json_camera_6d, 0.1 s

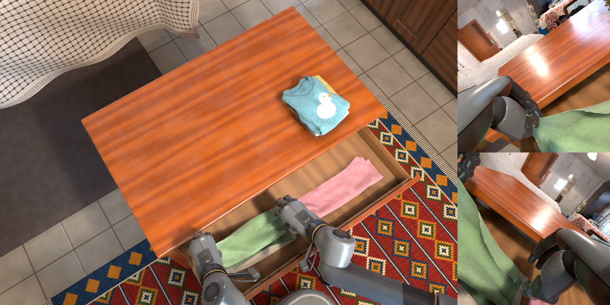R 159 193 1096, -16 21 96, -57 -82 9, 31, tips 17 23 124, 26 70 125, 6 71 125, -15 70 121. L -50 257 1031, 2 17 98, 50 85 -16, 0, tips 16 -47 120, 24 -55 124, 6 -56 124, -13 -50 121. Base. Camera 1834, -1 -36 -93
{"right": {"position": [0.159, 0.193, 1.096], "rotation": [-0.804, 0.537, -0.255, -0.572, -0.816, 0.086], "gripper": 0.031, "thumb": [0.017, 0.023, 0.124], "index": [0.026, 0.070, 0.125], "middle": [0.006, 0.071, 0.125], "ring": [-0.015, 0.070, 0.121]}, "left": {"position": [-0.050, 0.257, 1.031], "rotation": [0.867, -0.493, 0.072, 0.498, 0.852, -0.159], "gripper": 0.000, "thumb": [0.016, -0.047, 0.120], "index": [0.024, -0.055, 0.124], "middle": [0.006, -0.056, 0.124], "ring": [-0.013, -0.050, 0.121]}, "base": [0.000, 0.000, 0.000]}

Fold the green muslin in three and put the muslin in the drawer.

{"right": {"position": [0.160, 0.190, 1.095], "rotation": [-0.795, 0.518, -0.315, -0.570, -0.815, 0.099], "gripper": 0.031, "thumb": [0.017, 0.023, 0.124], "index": [0.026, 0.070, 0.125], "middle": [0.006, 0.071, 0.125], "ring": [-0.015, 0.070, 0.121]}, "left": {"position": [-0.049, 0.251, 1.020], "rotation": [0.865, -0.499, 0.044, 0.499, 0.851, -0.165], "gripper": 0.000, "thumb": [0.020, -0.067, 0.109], "index": [0.023, -0.037, 0.116], "middle": [0.006, -0.048, 0.120], "ring": [-0.013, -0.050, 0.121]}, "base": [0.000, 0.000, 0.000]}
